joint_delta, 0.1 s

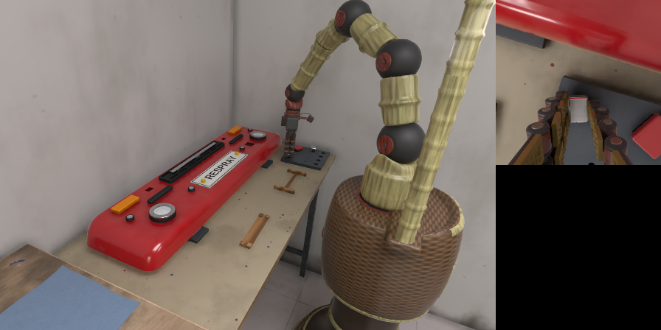R joints 40 19 36 87 0 37 -59, 471 -364 847, 0 0 -100, 33 -94 0, 22. Torso joints 192. Base. Camera 69 958 1471, 37 -81 -46, -90 -43 3

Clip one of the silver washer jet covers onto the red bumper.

R500499500500500501500478 B500500500
